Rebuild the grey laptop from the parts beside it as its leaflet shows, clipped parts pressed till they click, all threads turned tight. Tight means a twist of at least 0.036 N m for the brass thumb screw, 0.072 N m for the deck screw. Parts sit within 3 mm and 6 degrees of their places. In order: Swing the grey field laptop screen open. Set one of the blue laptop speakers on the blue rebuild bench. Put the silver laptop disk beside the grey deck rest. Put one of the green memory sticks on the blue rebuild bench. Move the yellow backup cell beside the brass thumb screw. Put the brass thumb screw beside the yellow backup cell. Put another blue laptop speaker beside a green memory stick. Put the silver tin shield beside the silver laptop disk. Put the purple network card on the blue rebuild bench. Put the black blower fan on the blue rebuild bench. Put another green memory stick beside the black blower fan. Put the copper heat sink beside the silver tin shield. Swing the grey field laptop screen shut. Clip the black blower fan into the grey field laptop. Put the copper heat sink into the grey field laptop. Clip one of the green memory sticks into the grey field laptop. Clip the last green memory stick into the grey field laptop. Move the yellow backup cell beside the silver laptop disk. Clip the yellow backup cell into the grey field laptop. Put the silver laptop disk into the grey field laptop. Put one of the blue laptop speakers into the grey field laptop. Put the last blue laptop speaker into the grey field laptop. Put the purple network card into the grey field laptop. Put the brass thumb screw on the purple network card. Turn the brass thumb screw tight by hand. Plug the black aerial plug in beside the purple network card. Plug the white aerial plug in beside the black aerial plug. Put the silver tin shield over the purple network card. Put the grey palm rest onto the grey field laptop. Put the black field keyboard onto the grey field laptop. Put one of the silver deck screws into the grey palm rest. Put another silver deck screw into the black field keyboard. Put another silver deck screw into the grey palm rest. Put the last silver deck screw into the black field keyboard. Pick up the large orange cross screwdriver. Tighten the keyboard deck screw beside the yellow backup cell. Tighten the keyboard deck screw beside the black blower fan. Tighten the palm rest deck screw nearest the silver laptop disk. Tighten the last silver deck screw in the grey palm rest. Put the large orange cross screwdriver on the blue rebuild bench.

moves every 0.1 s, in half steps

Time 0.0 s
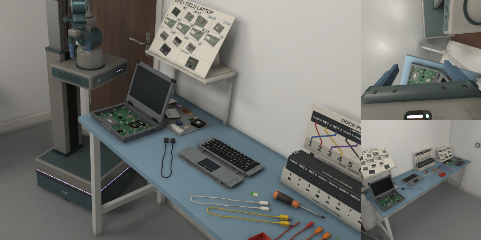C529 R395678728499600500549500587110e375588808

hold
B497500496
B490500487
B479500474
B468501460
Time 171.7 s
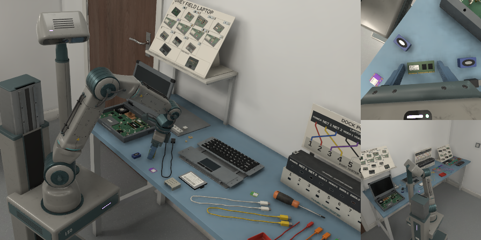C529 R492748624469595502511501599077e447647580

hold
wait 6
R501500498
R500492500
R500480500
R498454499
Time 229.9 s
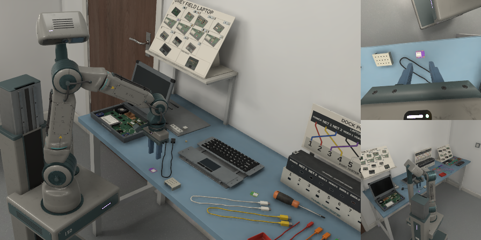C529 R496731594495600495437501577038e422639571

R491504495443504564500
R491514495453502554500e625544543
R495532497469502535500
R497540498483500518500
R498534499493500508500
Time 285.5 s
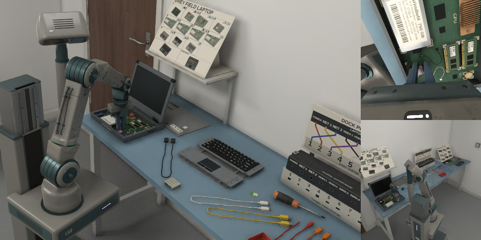C529 R454744667501600500580499560013e427644595

R500500500500388500500
R500500500500386500500
R500500500500386500500
R500500500500388500500
R500500500500388500500
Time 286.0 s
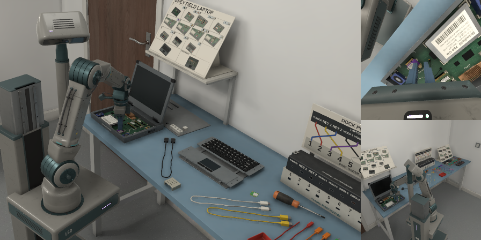C529 R454744667501600500489500599013e430644593

R500500500500388500500
R500498500500388500500e506500497
R500498500500386500500
R498500499500388500500
R501500498500412500500
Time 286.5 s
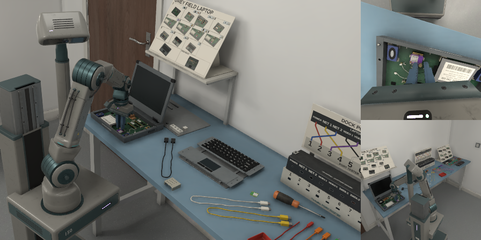C529 R454744667500600500409500541013e433645592

R501500498500442500500
R500500500501458498500
R498500499500462500500
R498500499500464500500
R500500500500462500500
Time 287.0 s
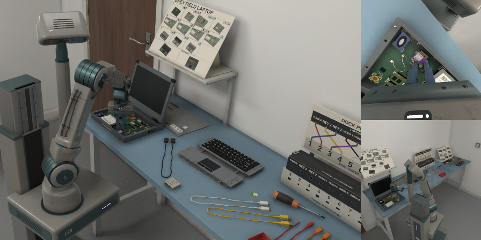C529 R454744667501600500400501498013e435645591

R500500500500438500500
R500500500500410500500
R500500500500392500500
R501500498500388500500
R501500498500388500500
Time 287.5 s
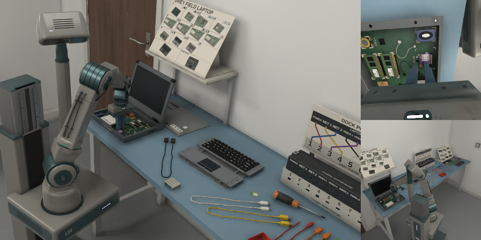C529 R454744667500600500433500426013e440646590

R500500500501388498500
R500500500501388498500
R500498500500388500500
R500500500500386500500
R500500500500386500500
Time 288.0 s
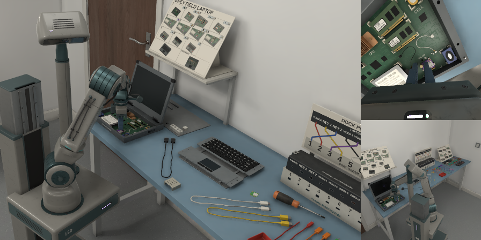C529 R454744667501600500530500405013e449650587

R499500497500388500500
R501500498500392500500
R501500498500426500500
R500500500500468500500
hold
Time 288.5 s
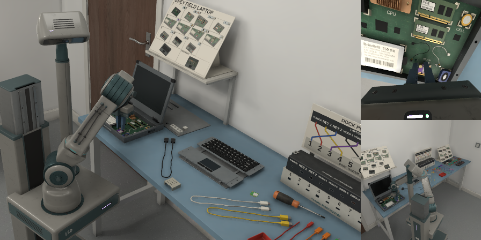C529 R454744667501600500587499451013e459655585

R500500500500500500486
hold
hold
hold
R500500500500504500500
R500500500500538500500
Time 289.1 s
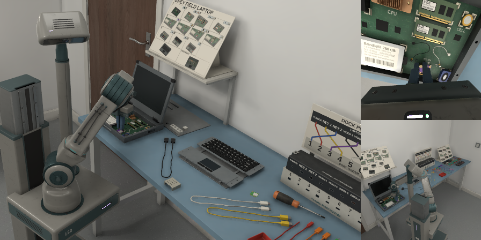C529 R454744667501600500587499450007e459655585

R500500500500582500500
R500500500500606500500
R499500502500612500500
R499500502498612499500
R499500502498612499500
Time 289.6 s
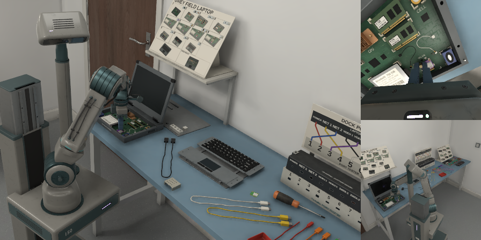C529 R454744667500600500514500401007e448649587

R499500502500612500500
R499500502501612498500
R499500502500612500500
R499500502500612500500
R499500502500612500500
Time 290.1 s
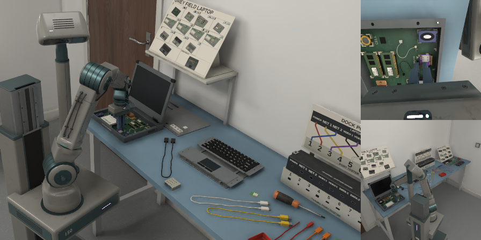C529 R454744667500600499422500438007e439646590

R499500502500612500500
R499500502502614501500
R501500503501614498500
R501500503500612500500
R501500503500612500500
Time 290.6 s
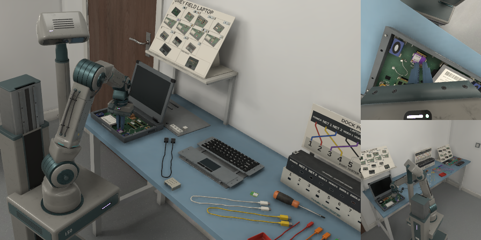C529 R454744667501600499407501536007e433645592

R501500503502612501500
R501500503501612498500
R499500502500612500500
R500500500500472500500
hold
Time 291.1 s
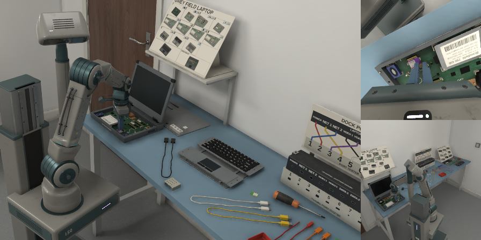C529 R454744667501600499452501588007e430644593

hold
hold
hold
R500500500500498500510
R500500500500500500507
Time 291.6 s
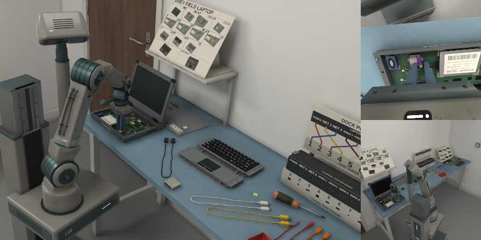C529 R454744667500600499435501576015e431644593

hold
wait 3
R500498500
R500492500
R500482500500502500500
R498472499500512500500
